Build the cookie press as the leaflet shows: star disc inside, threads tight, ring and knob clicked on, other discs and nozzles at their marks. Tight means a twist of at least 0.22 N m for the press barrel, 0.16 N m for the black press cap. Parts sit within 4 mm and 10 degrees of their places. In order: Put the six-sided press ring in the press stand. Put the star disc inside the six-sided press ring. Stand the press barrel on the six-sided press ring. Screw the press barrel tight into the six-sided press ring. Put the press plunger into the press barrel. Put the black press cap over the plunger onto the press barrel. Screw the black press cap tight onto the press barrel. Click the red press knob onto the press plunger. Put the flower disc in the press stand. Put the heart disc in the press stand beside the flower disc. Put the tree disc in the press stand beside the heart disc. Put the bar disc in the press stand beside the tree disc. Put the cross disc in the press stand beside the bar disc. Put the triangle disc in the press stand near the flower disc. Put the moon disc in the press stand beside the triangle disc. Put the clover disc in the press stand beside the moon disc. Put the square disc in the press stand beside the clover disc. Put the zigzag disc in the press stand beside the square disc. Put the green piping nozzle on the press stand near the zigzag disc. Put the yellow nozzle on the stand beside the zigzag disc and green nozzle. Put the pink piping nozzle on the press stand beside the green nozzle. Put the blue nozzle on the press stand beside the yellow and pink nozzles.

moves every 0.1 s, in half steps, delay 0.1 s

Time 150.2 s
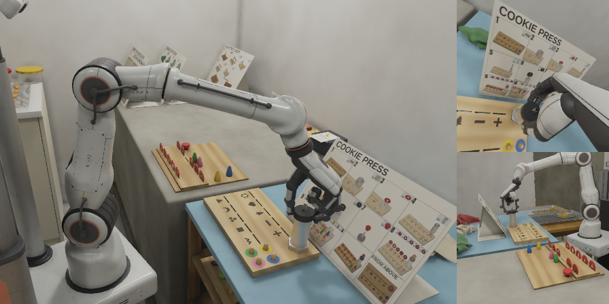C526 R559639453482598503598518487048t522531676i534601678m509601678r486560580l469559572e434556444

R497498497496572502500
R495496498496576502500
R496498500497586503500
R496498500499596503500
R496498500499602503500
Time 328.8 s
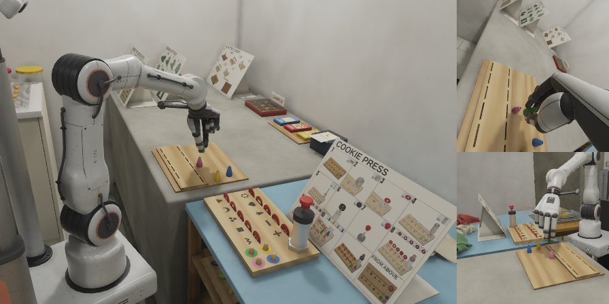C526 R486645561514599498520499598008t521553676i534582678m508583678r486560580l469559573e421555444

R552494402499548498500
R551500400497550497500
R551500400497550497500
R550500398497552497500
R549500399497552497500
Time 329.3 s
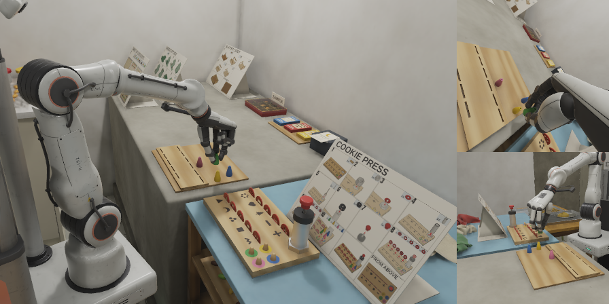C526 R500645534512599494562498578008t521553676i534582678m508583678r486560580l469559573e411556432

R545500396497552497500
R543500397497552497500
R540500394496554495500
R538500395496552495500
R535498394497552497500
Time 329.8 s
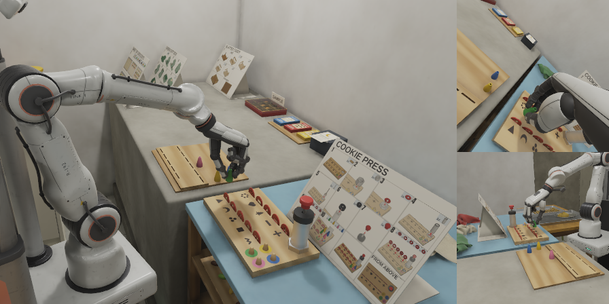C526 R511644506509599490592496540008t521553676i534582678m508583678r486560580l469559573e402558427

R532500391495554498500
R529500390494556496500
R527502391494554496500
R524502388495554498500
R524502388495556498500
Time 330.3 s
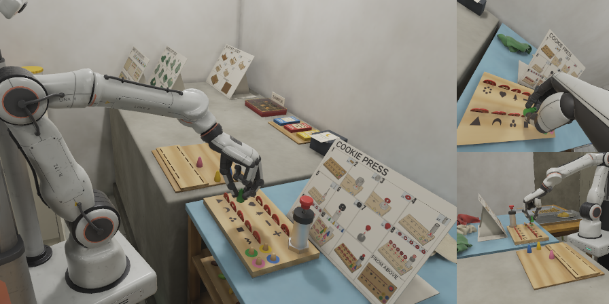C526 R518644476504599486599495490008t521553676i534582678m508583678r486560580l469559573e397559429

R525502390495556498500t502521493i497488496m500488494r500501499
R525508394495552498500
R522526402493544499500
R518544415494536501500
R511548442496524500500
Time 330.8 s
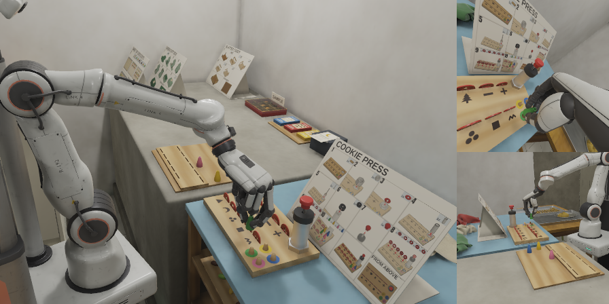C526 R524649449498599485585494448008t521553676i534582678m509583678r486561580l469559572e402557436

R506540469
R501524488496504500500
R499508498497502499500
hold
hold
